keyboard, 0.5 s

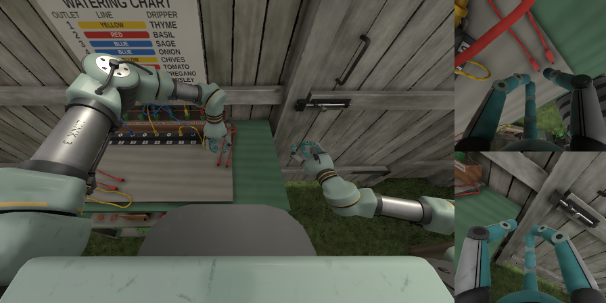R 300 470 380, -10 23 97, 99 0 10, 17, tips 0 -34 146, 8 4 147, -7 3 146. L -49 536 416, -1 99 -17, 97 -3 -22, 17, tips 0 33 147, 8 -4 147, -6 -3 146. Base. Head 0 53. Camera 631, 0 80 60, 100 0 0

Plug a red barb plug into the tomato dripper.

R> x1 L> a1 f8 s6 x1
